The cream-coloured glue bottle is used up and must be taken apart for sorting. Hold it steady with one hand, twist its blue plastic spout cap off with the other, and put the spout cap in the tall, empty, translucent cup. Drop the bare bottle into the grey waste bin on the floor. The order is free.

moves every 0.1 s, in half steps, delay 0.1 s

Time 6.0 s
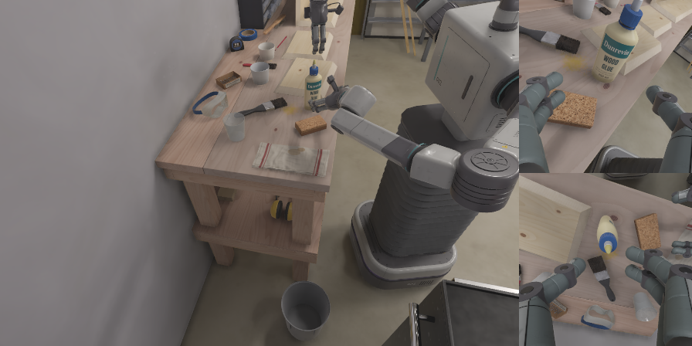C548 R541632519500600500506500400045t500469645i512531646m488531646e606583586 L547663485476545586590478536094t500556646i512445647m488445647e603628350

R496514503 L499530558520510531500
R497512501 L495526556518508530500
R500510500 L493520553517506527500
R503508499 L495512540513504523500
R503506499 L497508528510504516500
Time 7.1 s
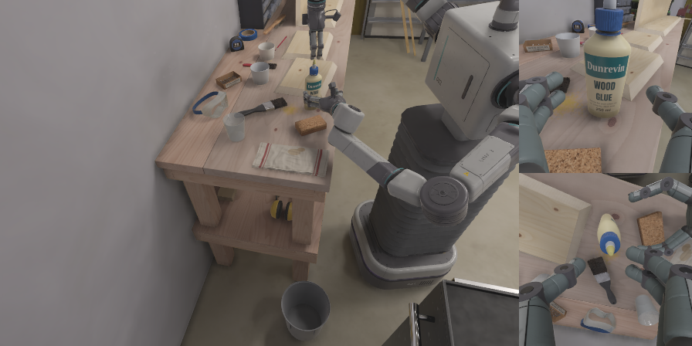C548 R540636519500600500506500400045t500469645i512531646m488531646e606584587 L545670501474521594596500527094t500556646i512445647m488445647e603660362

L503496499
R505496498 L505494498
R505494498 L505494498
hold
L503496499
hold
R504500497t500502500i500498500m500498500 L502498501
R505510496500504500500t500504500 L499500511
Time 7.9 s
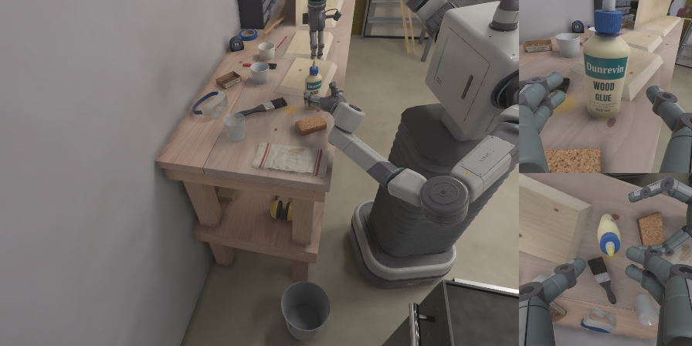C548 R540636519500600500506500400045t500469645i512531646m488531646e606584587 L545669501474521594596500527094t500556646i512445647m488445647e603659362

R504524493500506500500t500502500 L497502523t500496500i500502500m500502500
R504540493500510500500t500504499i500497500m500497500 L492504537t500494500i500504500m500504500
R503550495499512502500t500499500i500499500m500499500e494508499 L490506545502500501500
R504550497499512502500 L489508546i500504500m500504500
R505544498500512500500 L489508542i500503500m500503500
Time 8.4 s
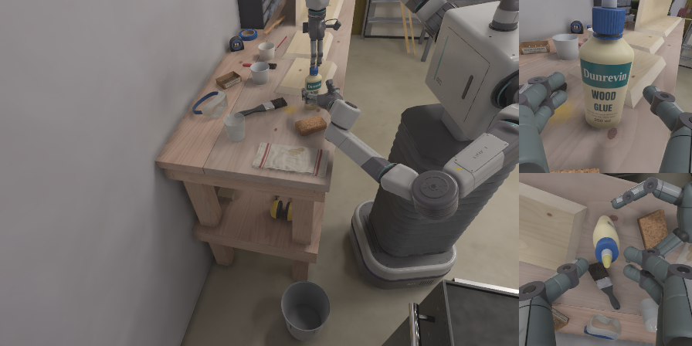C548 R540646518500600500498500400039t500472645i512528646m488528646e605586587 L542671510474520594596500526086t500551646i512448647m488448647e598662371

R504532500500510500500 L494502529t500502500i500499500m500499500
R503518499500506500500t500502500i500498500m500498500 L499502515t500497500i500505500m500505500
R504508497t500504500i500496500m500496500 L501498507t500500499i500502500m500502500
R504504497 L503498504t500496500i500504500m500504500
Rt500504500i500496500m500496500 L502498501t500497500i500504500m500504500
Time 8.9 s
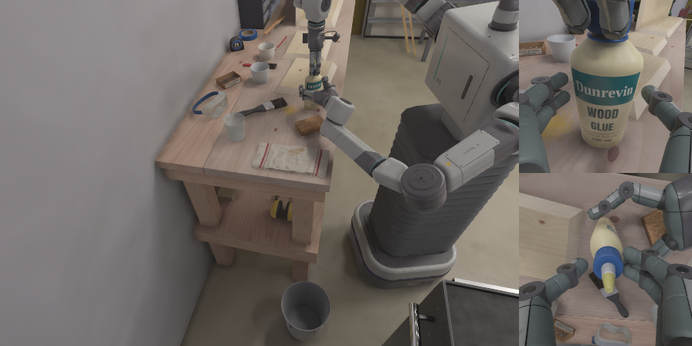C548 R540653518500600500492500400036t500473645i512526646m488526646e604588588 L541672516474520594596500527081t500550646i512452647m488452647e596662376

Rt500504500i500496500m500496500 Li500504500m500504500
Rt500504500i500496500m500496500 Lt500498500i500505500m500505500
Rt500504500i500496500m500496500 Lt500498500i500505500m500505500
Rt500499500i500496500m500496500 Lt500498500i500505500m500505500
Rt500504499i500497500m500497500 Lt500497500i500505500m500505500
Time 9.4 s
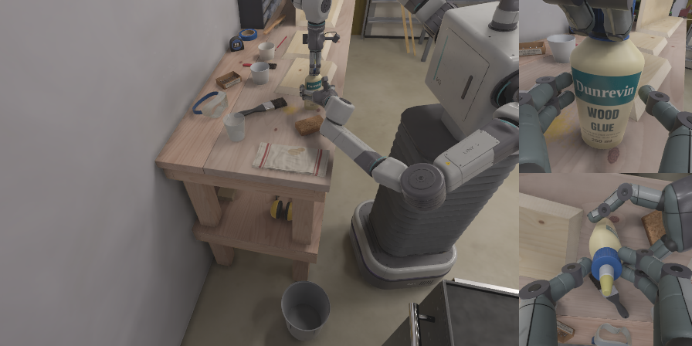C548 R540653518500600500492500400027t500477645i512521646m488521646e604588588 L541673516474520594596500527072t500546646i512458647m488458647e596662376

Rt500516494i500489496m500489496 Lt500497500i500505500m500505500
Rt500528488i500482493m500482493 Lt500496500i500505500m500505500
Rt500529486i500479491m500478491 Lt500496500i500505500m500505500
R502498496502498501500t500529486i500478491m500477491 Lt500498500i500502500m500502500
R502498496502486501500 Lt500485498i500511498m500511498
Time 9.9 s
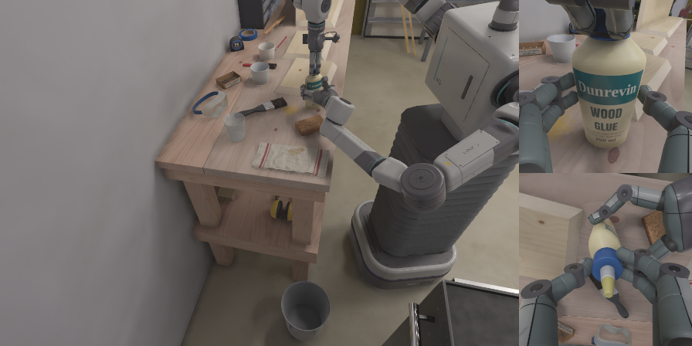C548 R540653518500600500492500400022t500480644i512519646m488520646e604588588 L541673516474520594596500527064t500543646i512462647m488462647e596662376

R501496498500468500500 Lt500473494i500520496m500520496
R501496498500442500500 Lt500467491i500525494m500525494
R501496498500420500500 L503496499500500500500i500525494m500525494
R501498498500406500500e493512501 Lt500468491i500528493m500528493
R501496498500398500500
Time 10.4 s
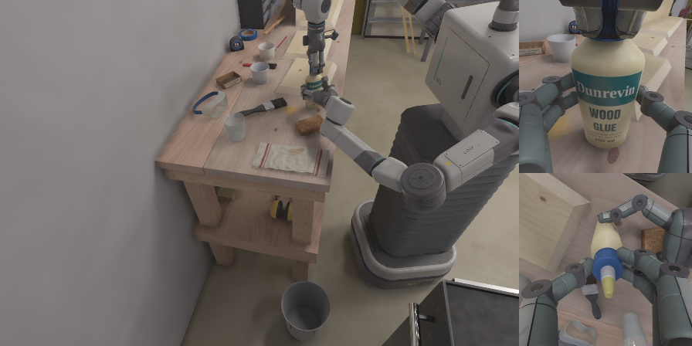C548 R540653518500600500540500409022t500481644i512519646m488520646e603591588 L541673516474521594596500527059t500539645i512463647m488463646e596662376

R502496496502396501500
R502496496501396503500e493512501
R501496498500396500500
R504496497500394500500
R504498497502394501500e492512498
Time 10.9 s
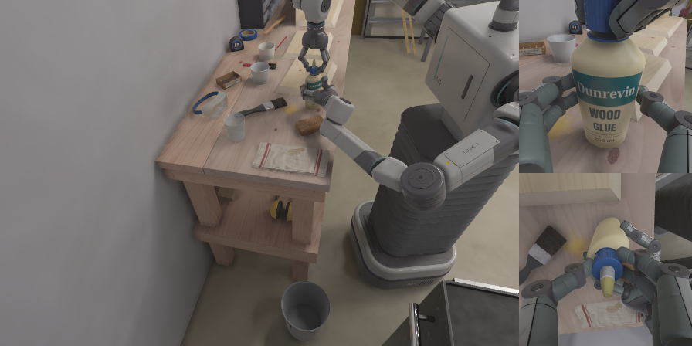C548 R540653518500600500598500482022t500480644i512519646m488520646e601595589 L541673516474520594596500527059t500539645i512463647m488464646e596662376

R502496496501394503500
R503496495499394502500
R505496496499396502500e496508500
R505496498501396503500
R505496498501394503500
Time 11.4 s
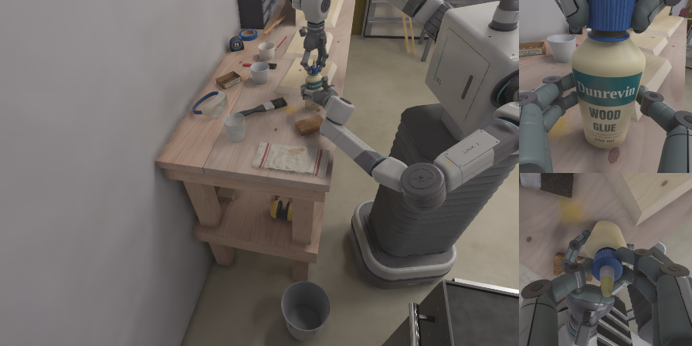C548 R540653517500600500569500573022t500480644i512519646m488520646e600597590 L541673516474521594596501527059t500539645i512464647m488464646e596662376

R506498497500396500500
R504496497500394500500e494512499
R504496497500394500500
R505496498499394502500e497508501
R507496499499396502500
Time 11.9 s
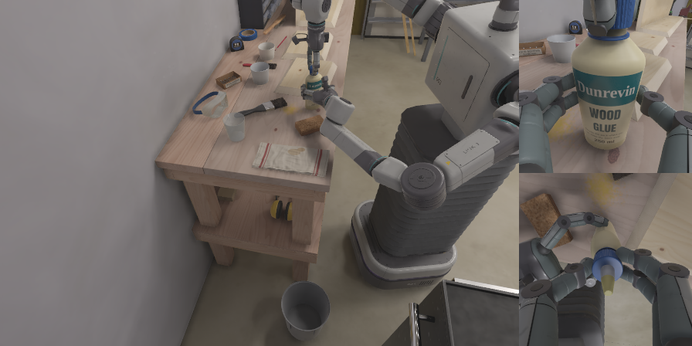C548 R540653517500600500477500597022t500480644i512519646m488520646e599600590 L541673516474521594596501527059t500539645i512464647m488464646e596662376

R506496501500394500500
R504496500500396500500e497508501
R503496499500396500500
R504496500502394501500
R504496500500394500500
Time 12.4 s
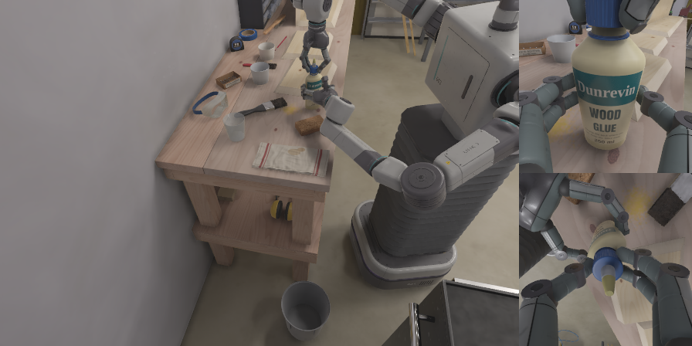C548 R541653518500600500407500535022t500481644i512519646m488520646e599603591 L541673516474521594596501527059t500539645i512464647m488464646e596662376

R503496499500396500500t500527487m500476490e497508501
R502496501500406500500
R503496499502424501500
R503496499500448500500
R504490497500474500500
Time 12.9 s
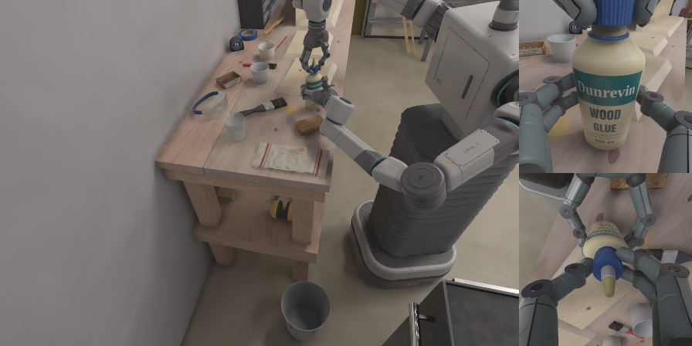C548 R541652518500600500411500454022t500481644i512519646m488520646e598605591 L541673516474521594596500527059t500539645i512464647m488464646e596662376

R503484499500492500500
R504486497
hold
hold
R503496499
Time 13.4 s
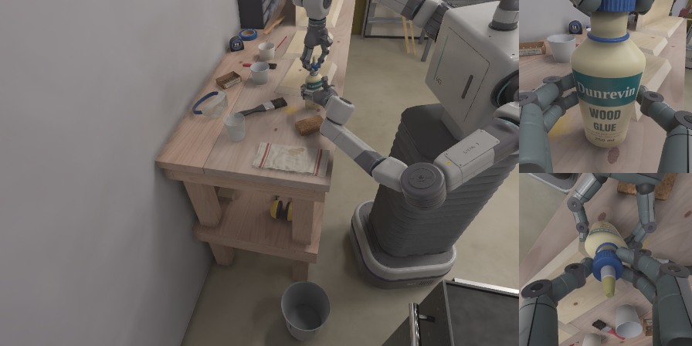C548 R541650518500600500415500448022t500481644i512519646m488520646e598605591 L541673516474520594596500527058t500539645i512464647m488464646e596662376

R503494499
R499486497499504502500
R495476493500508504500
R479468484499512506500e491478479
R459468474498520508500 L504494497e496492500
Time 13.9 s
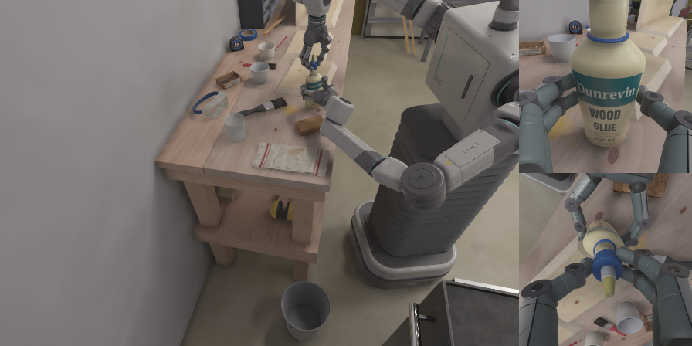C548 R538646517497600499412497453022t500481644i512519646m488520646e598602589 L541673516474521594596500527058t500539645i512464647m488464646e596662376

R446478469495526509500 L503482495499498497500e488472494
R439490466494532512500 L500468487497496496500e482448486
R436498467493534514500 L499452468495492493500e484414469
R439502466493534514500 L497442444492490489500e493392453
R439506466491534513500 L497444419490488488500e510390438
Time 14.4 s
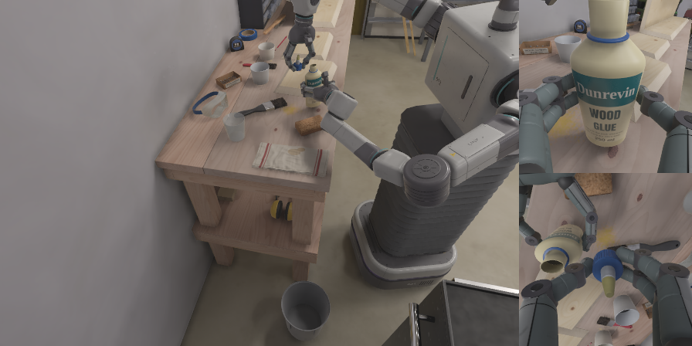C548 R521644508487599496403486480022t500481644i512519646m488520646e591599580 L539664510470525592595496532058t500539645i512464647m488464646e593643369

R439508466491534513500 L496458401490486485500e527404431
R439508466488534514500 L493468393490486485500e539422430
R437510465488536514500 L492476390491486486500e550438431
R436512467486536513500 L492484390491484486500e552454439
R438508468486534513500 L491484392491484486500e557460442
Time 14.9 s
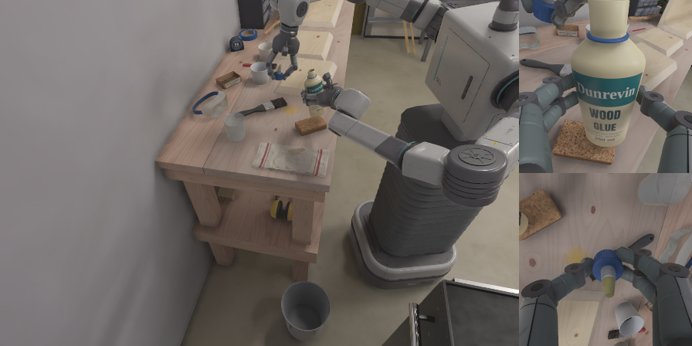C548 R502647499474596492404475515022t500481644i512519646m488520646e585601569 L537656481461537584588487546058t500539645i512464647m488464646e604621350

R440512468487532511500 L493494393490484485500e556470450
R438508468485532512500 L492492394491484486500e559476452
R440512468483532511500 L493498393491484486500e556490457
R439510470483532511500 L491496392490484488500e554490461
R439514470483532511500 L491498392490482488500e555490463
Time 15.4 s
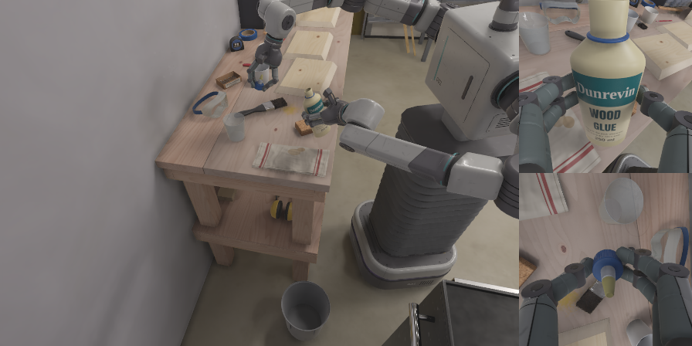C548 R485651490462592489417471547022t500481644i512519646m488520646e580605557 L534656451455549574578481560058t500539645i512464647m488464646e621616336

R440518468480532512500 L490500393493482487500e553494471
R442522469480532512500 L490500393492482489500
R444528473479530509500 L491502396490482488500
R446534474479530509500 L490508393490480488500
R456542477479528509500 L492516399492482489500
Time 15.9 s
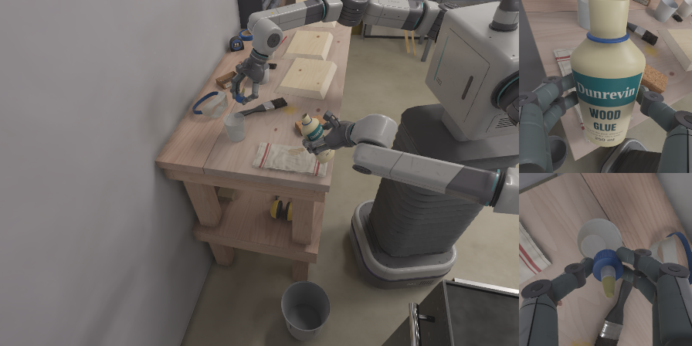C548 R468659482450586486437476574022t500481644i512519646m488520646e576612543 L530658421449559562564478574058t500539645i512464647m488464646e636616329

R468548483481524510500 L492522403494482490500
R480548492482522509500 L491524414493482492500
R491536495486518506500 L494522438494486495500e516500495
R500524500489512503500 L498516461496492495500
R505510503494506503500 L500506482
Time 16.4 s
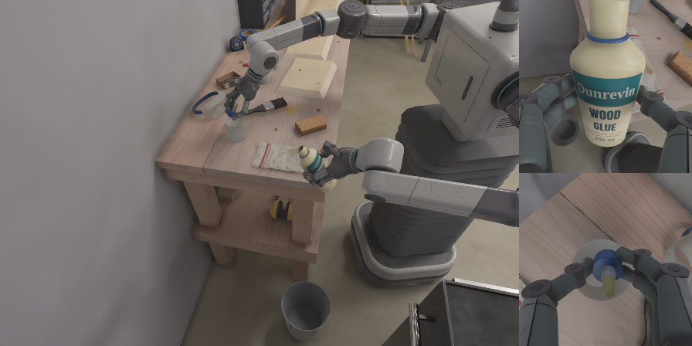C548 R461670478442580484454484587022t500481644i512519646m488520646e574619540 L528665400445566552552478583058t500539645i512464647m488464646e643618326

L502500496498498499500
hold
hold
hold
Rt500526488m500475489
R502496505 L502498505
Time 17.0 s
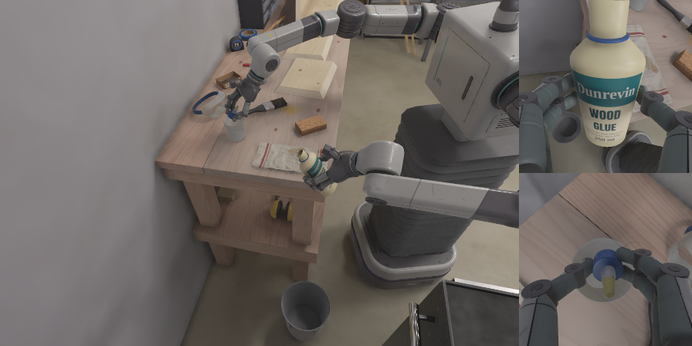C548 R462671478441579484455485588022t500481644i512519646m488520646e575619541 L527665399445566551551478583058t500539645i512464647m488464646e643618326

R503496508
L502496505
hold
hold
L504496502
Rt500514495i500488496m500487495 L503500495500498500500
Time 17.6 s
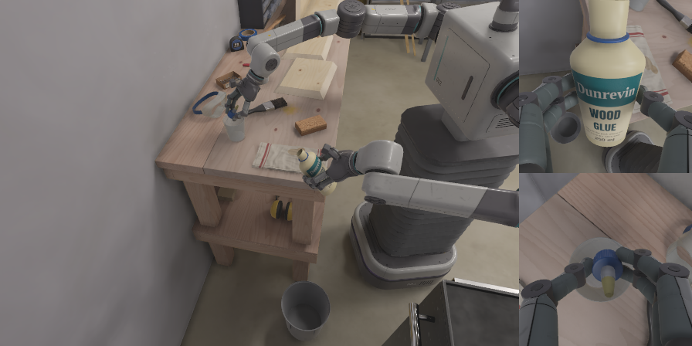C548 R462671479441579484454485588022t500480644i512519646m488520646e575619541 L527665399445566551551478583058t500539645i512464647m488464646e643618326

Rt500501500i500499500m500499500 L501508480498496499500
Rt500499500i500501500m500501500 L497526462497490496500
Rt500499500i500502500m500502500 L496546444497486494500
Rt500499500i500502500m500502500 L495564436495482493500
Rt500498500i500502500m500502500 L493574440492480494500
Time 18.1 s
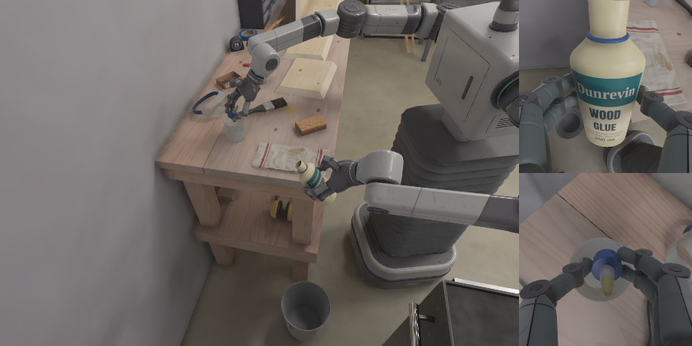C548 R462671479441579484454485588027t500478645i512521646m488522646e575619541 L526673389443569545543478588058t500539645i512464647m488464646e645620325

Rt500492500i500508500m500508500 L494586447492480494500
Ri500510500m500509500 L495592459494480495500
R506488505i500507500m500506500 L494596468494478495500e473520508
R512468506i500503500 L496598478494478495500
R519446508 L498600486494480495500e460520513
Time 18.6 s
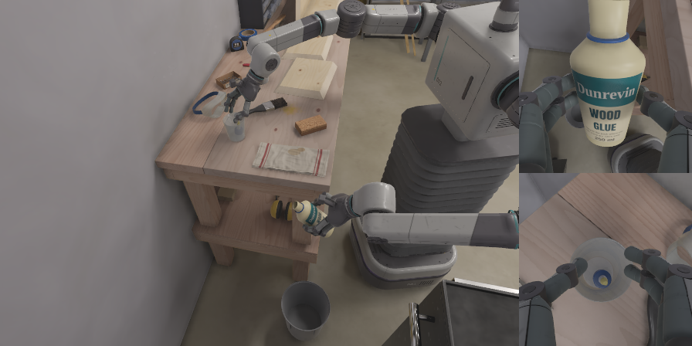C548 R462669479441579484454485588043t500470645i512530646m488530647e575617542 L523699376441575529524481595058t500539645i512464647m488464646e641624326

R527432509 L499606493494478495500
R527432509 L498604499493478496500e443522522
R521442507 L495596502492478498500e440526528
R515466506 L499602502493478496500e441532530
L499604502495478497500e441540535
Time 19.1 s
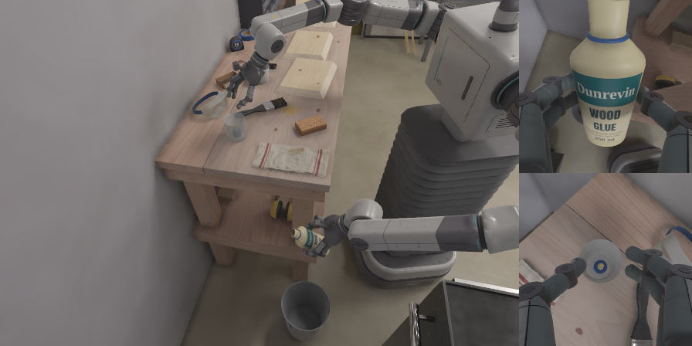C548 R467654481441579484455485588044t500470645i512530646m488530647e577609548 L522728374439579513504487599058t500539645i512464647m488464646e627631332

L499604502495478497500e444548538
L499602502495478497500e449556541
L499602502494478499500e454566544
L499604502494478499500e458574550
L499604502493476501500e463578557
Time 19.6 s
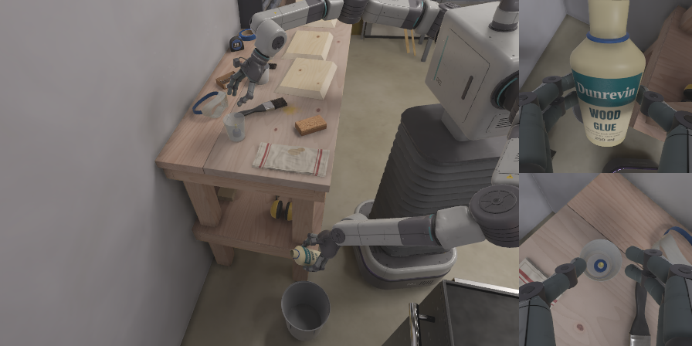C548 R467653481442579484454485588044t500470645i512530646m488530647e577609548 L521758374440580497484491598058t500539645i512464647m488464646e615647343

L499604502493476501500
L499604502493478501500e463576575
L499604502493478501500e463578587
L496598503493478501500
L497586501493480501500
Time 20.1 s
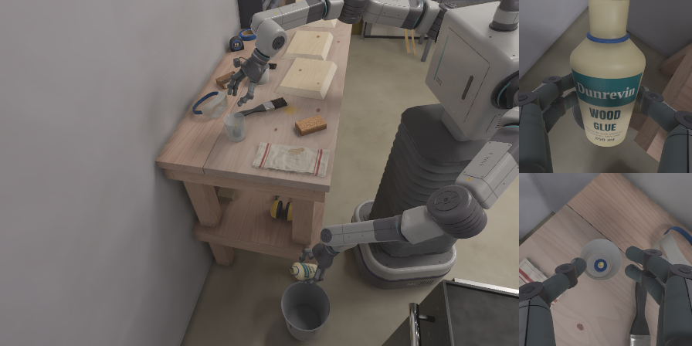C548 R467653481441579484455485588044t500470645i512530646m488530647e577609548 L520788374443580481464497593058t500539645i512464647m488464646e607668363

L501570503495486502500
L502546501496490503500
L502524501t500484498i500514498m500514498
R504496502 Lt500500501i500501500m500501500
L503498499t500501500i500499500m500499500
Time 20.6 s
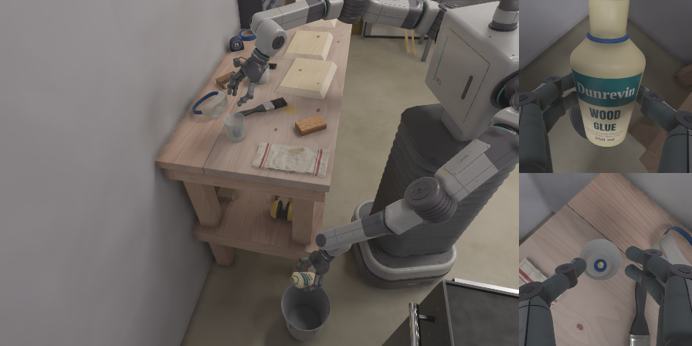C548 R467653481441579484454485588044t500470645i512530646m488530647e577609548 L520803374444578472455499589059t500540645i512463647m488464647e606679378

L501494498500498500500t500501500i500499500m500498500
Lt500500499i500498500m500498500
Lt500501500i500498500m500498500
Lt500507500i500491500m500491500
Lt500508500i500490500m500492500
